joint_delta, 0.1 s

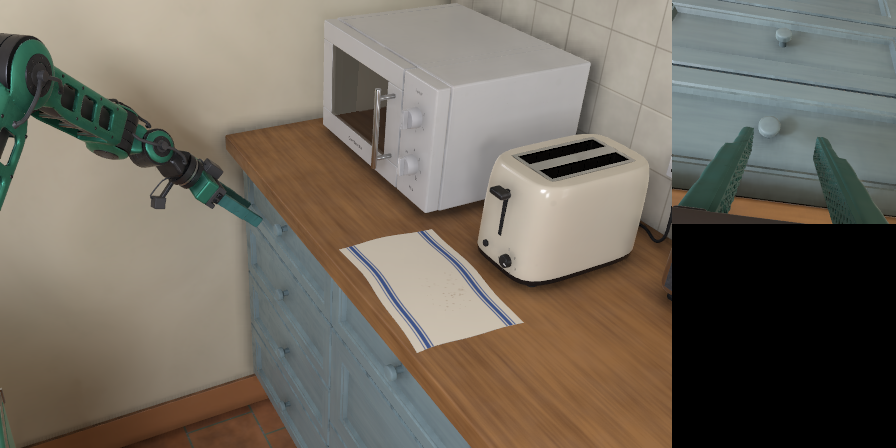R joints -52 44 -2 92 33 9 35, 901 408 819, 71 0 -71, 0 100 0, 60. Camera 446 -892 1641, 39 76 -53, 90 -45 2

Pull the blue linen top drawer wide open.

R505507499497495495499500
